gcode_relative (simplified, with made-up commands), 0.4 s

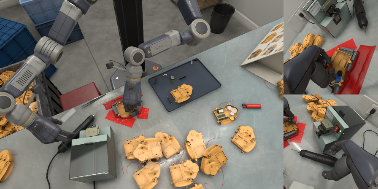R 562 -435 82, -23 20 -95, 85 51 -10, 60, tips 15 10 124, 23 84 125, 6 85 125, -10 40 66, -21 39 60. L 511 -154 30, 1 0 -100, -90 43 -1, 3, tips 18 -34 106, 18 -59 108, 7 -44 66, -10 -41 59, -22 -41 54. Base. Camera 883 -178 738, -50 11 -86, 28 96 -4

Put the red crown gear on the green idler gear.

T1 G91 G1 X0.0 Y0.0 Z0.0 A0.0 B0.0 C0.0 S60.5
T2 G91 G1 X-0.3 Y-1.4 Z-2.0 A-2.2 B1.5 C0.0 S0.0
